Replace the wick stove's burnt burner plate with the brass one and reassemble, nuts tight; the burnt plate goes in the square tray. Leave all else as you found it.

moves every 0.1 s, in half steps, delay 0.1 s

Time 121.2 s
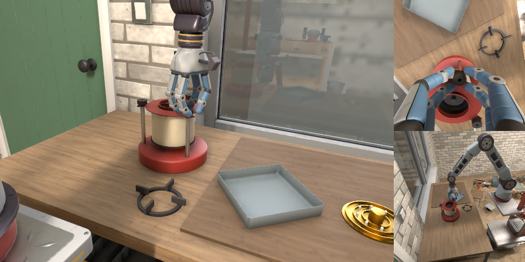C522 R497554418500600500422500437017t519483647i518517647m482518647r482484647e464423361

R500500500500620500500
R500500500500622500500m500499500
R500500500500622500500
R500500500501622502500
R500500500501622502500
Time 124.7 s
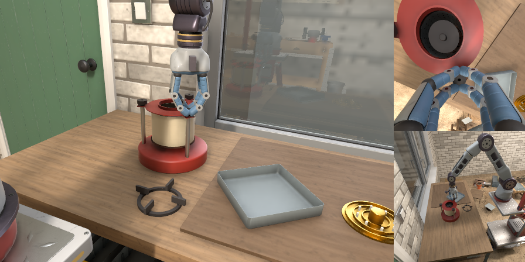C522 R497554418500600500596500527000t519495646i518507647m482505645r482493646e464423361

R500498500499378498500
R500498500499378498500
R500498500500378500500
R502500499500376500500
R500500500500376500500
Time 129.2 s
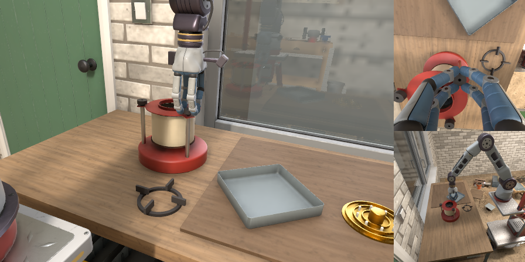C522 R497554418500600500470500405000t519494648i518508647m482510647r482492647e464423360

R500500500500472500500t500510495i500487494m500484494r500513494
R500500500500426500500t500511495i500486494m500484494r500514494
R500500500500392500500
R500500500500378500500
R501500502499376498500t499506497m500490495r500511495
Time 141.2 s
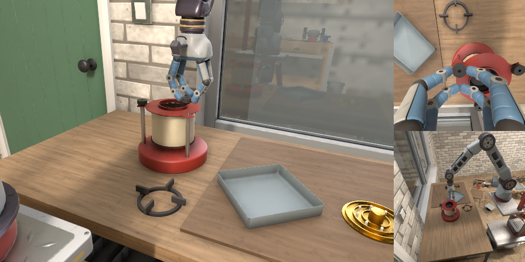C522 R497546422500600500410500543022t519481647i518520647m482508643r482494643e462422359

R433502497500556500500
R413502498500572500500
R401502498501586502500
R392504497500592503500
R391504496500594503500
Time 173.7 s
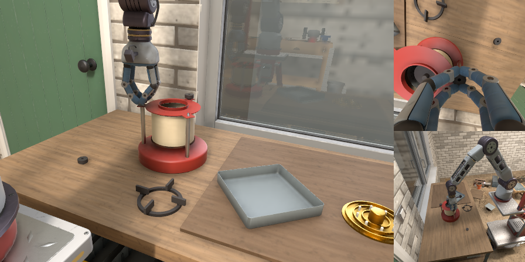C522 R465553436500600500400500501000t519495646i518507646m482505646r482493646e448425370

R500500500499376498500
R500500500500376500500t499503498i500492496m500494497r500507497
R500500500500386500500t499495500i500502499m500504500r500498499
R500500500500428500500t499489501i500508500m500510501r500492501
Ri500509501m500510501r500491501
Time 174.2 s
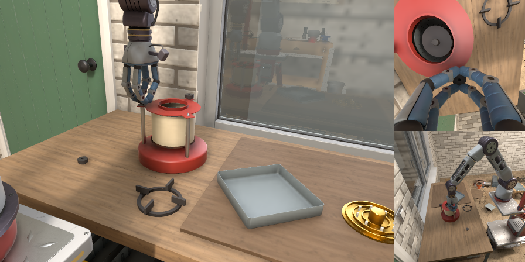C522 R465553436500600500450500413000t519493646i518507646m482507646r482492646e448425370

R500498500500496500500t500491501i500509501m500509501r500491501
Rt500497500i500504500m500504500r500496500
R500500500500508500500
R500502500500548500500t500498500i500503500m500504500r500497500
R500500500500592500500t500494500i500507500m500507500r500493500
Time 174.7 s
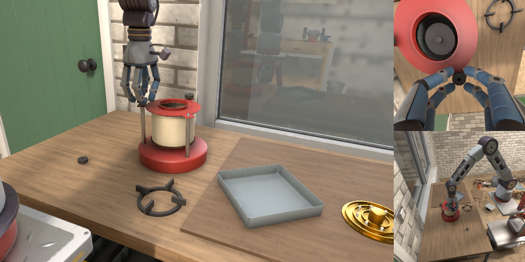C522 R465553436500600500450500414017t518483647i518516646m482516646r482484646e448425370

R500500500500614500500t500491500i500510500m500510500r500490500
R500500500500620500500
R500500500500620500500
R500500500500618500500
R500500500500618500500
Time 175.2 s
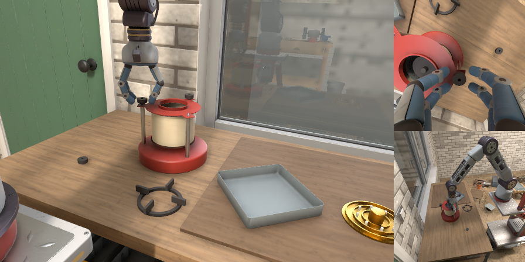C522 R465553436500600500400500500036t518474647i518526646m482526647r482474647e448425370

R500502500501620502500
R500500500501620502500
R500500500500618500500
R500500500500618500500
R500500500500620500500
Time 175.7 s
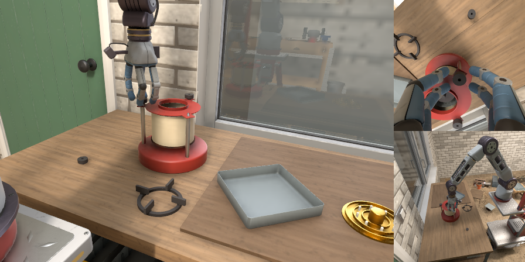C522 R465553436500600500454500589036t518474647i518526646m482526647r482473647e448425370

R500500500501620502500
R500500500501618502500
R500500500498618501500
R499500498498618501500
R501502494500620500500
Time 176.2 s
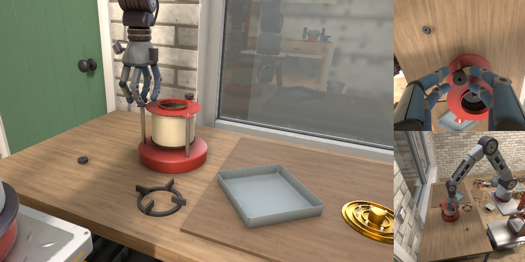C522 R465553437500600500558500582036t518474647i518526646m482526647r482473647e448425370

R504500489500620500500
R500500487500618500500
R494500487500618500500
R487500487500620500500
R484500490500612500500t500502500i500499500m500498500r500502500
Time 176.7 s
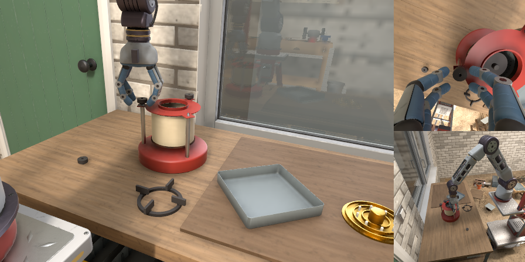C522 R464554434500600500599500486036t518474647i518526646m482526647r482473647e448424369

R488500494500570500500t500506500i500495500m500495500r500505500
R497500500500526500500t500509500i500492500m500492500r500509500
Rt500505500i500489500m500489500r500511500
R500500500t500501500i500495500m500495500r500505500
Ri500501500m500495500r500505500
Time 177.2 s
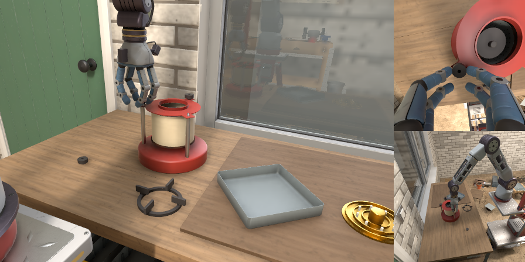C522 R462553433500600500585500447025t518480647i518520647m482518647r482482647e447424368

Rt500505499i500496499m500498499r500503499
Rt500509497i500490497m500493497r500508497
R500500500t500512496i500484495m500489495r500511495
hold
R502500499500494500500t500511496
R506500498500456500500
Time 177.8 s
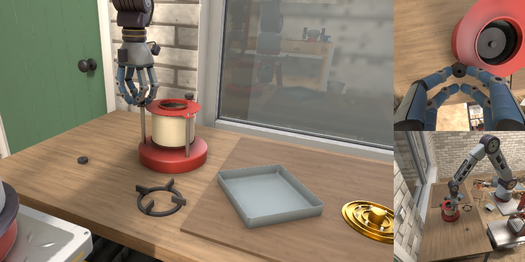C522 R462554433500600500585500447023t518481647i518520647m482507643r482493643e447423368

R512500496500416500500
R516498497500398500500
R517498499500394500500
R517496505500388500500
R515492506500392500500
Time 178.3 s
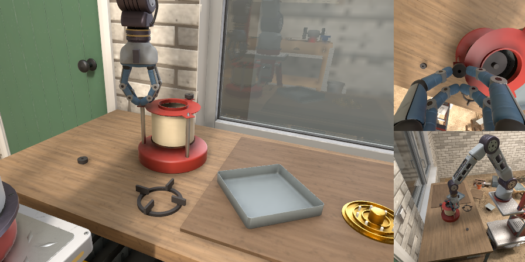C522 R465553432500600500599500514023t518481647i518520647m482507643r482493643e448423367

R511484504500430500500
R504474502500472500500
R500470500
R500472500
R500482500
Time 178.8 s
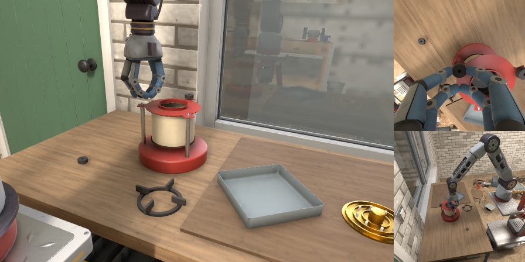C522 R467548433500600500579500562023t518481647i518520647m482507643r482493643e448422365

hold
hold
hold
R518500500500508500500
R540502501500516500500
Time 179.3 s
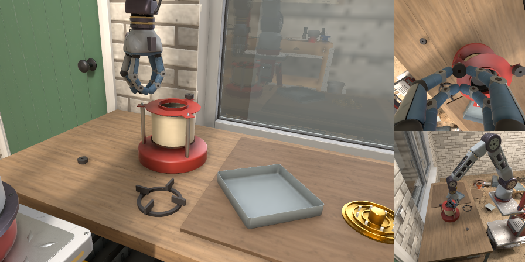C522 R468546433500600500579500561023t518481647i518520647m482507643r482493643e448421364

R570504500500526500500
R592504500500534500500
R612502499502542499500
R621504500502546499500
R625504499500546500500
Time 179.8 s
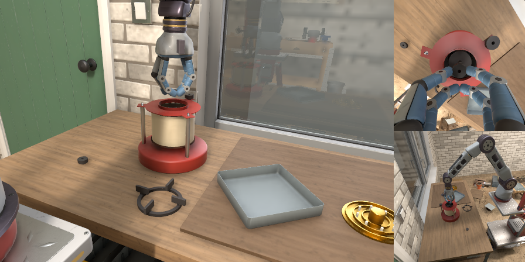C522 R490547433500600500594500535023t518481647i518520647m482507643r482493643e458424365

R627506500500546500500
R625506499500546500500
R621510500500546497500
R608526500500540497500
R592548500502534499500
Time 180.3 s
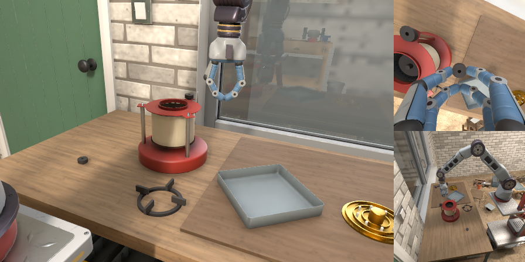C522 R523549433500600500600500493023t518481647i518520647m482507643r482493643e475434368

R585572500500532500500
R582586500500532500500
R585592500500532497500i500484494
R585590500500532497500
R582590500502530499500
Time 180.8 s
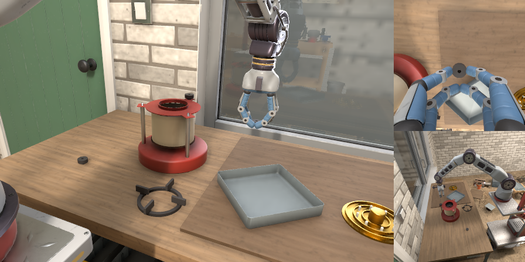C522 R546570433500600500593500464023t518481647i518520647m482507643r482493643e492453373

R575588501502528499500
R551576500502520499500
R527564501502510499500
R510544500
R503532500t500508497i500488496
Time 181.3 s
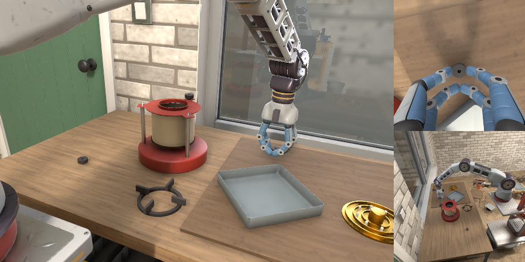C522 R560590432500600500585500448023t518481647i518520647m482507643r482493643e503475377

R500514500t500503499i500496499m500499500r500501500
Rt500499500i500501500m500501500r500499500
hold
Rt500499500i500501500m500501500r500499500
Rt500499500m500502500r500498500
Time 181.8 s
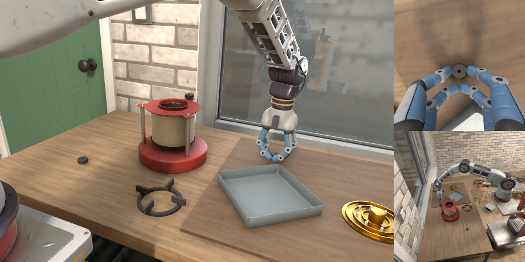C522 R560593432500600500585500448026t518479647i518521647m482508643r482492643e504477377

Rt500497500i500503500m500503500r500497500
Rt500495500i500505500m500511502r500489502
Rm500513503r500487503
Rt500499500i500502500m500512503r500488503
Rm500508502r500492502
Rr500495501
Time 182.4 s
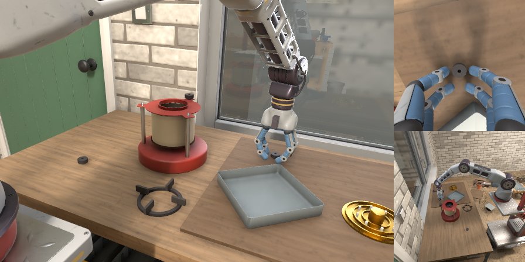C522 R560593432500600500585500448036t518474647i518526647m482520645r482480645e504477377

Rm500503501
hold
hold
R500480500
R498458501500502500500
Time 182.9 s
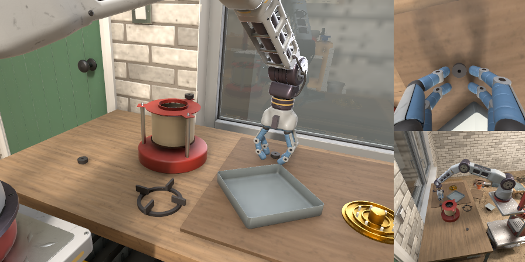C522 R560593432500600500585500448035t518475647i518526647m482525647r482476646e504477377

R487428506500508500500
R470412511498516501500t500502500i500497500m500498500r500501501
R448404519498528501500t500504499i500495499m500495499r500503500
R428410525500538500500t500508498i500489497m500490497r500509498
R417410528500544500500t500500499i500499500m500499500r500501500
